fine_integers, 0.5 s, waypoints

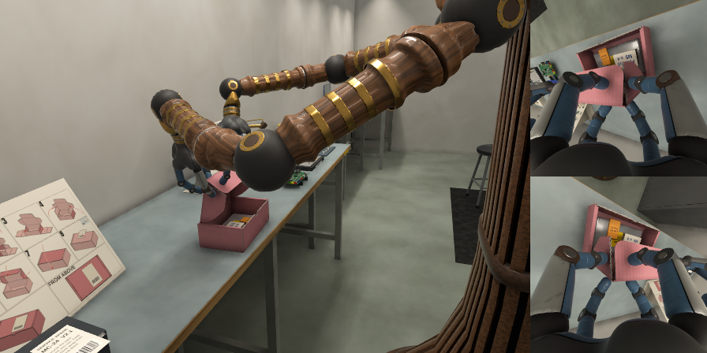R 748 -77 997, -17 43 -89, 44 84 32, 54, tips 0 -40 177, 36 0 177, 0 34 176, -35 0 177. L 738 100 996, -10 -44 -89, -52 79 -33, 52, tips 0 37 177, 36 -1 177, -2 -35 177, -32 0 176. Base. Camera 179 1040 1362, 36 -88 -31, -93 -36 -4
74776,-7716,99656,-5960,-27510,-5698,5446,0,-3979,17737,3592,-12,17686,-46,3427,17634,-3488,-3,17652,73762,9974,99598,7390,-27611,6088,5200,0,3690,17741,3613,-81,17678,-180,-3470,17669,-3190,44,17642,0,0,0

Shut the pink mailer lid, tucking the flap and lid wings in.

70840,-7756,97747,-5514,-30596,-7535,4784,0,-3636,17672,3194,45,17583,-46,3227,17634,-3283,-3,17652,69450,9548,97263,6760,-31111,7892,3638,0,3486,17683,3313,19,17678,-31,-3216,17592,-3173,44,17645,-13,7,2
